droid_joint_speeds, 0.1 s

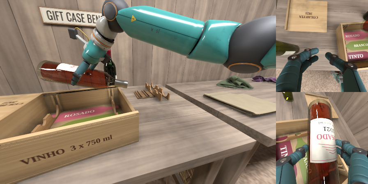R joints 76 25 -47 83 -118 62 -110, 587 104 193, 40 60 -69, 92 -24 32, 67, tips 0 -44 146, 12 40 147, -12 40 147. L joints 71 102 -51 111 -85 73 -58, 465 419 269, 42 0 -91, 0 -100 0, 17, tips 0 17 145, 12 -17 147, -12 -17 147. Torso joints 481. Base. Head -14 21. Camera 199 -22 255, 91 -22 -35, -23 -97 0

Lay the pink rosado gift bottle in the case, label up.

[0.18, -0.15, -0.20, -0.30, -0.01, -0.11, -0.58, 0.59, 0.000, 0.000, 0.000, 0.000, 0.000, 0.000, 0.000, 0.000, 0.000, 0.00, 0.00, 0.00, 0.00, 0.00, -0.01, 0.00, 0.87, 0.000, 0.000, 0.000, 0.000, 0.000, 0.000, 0.000, 0.000, 0.000, 0.000, 0.000, 0.000, 0.00, 0.00, 0.00]
